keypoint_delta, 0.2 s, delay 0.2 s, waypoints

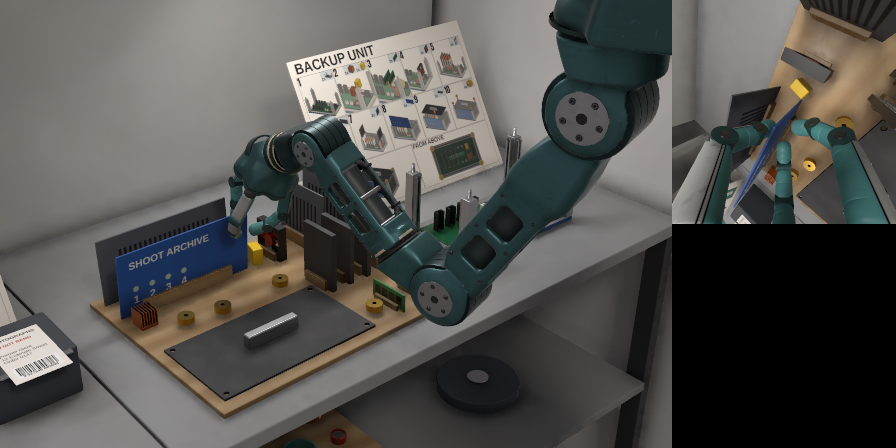R -149 713 1369, -39 90 22, 51 41 -76, 22, tips 0 -19 153, 17 10 152, -17 10 152. Base. Camera 816, 0 46 89, 100 1 0

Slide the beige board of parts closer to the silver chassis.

R497501503511507486495494510t500509496i500501500m500501500 B500500500
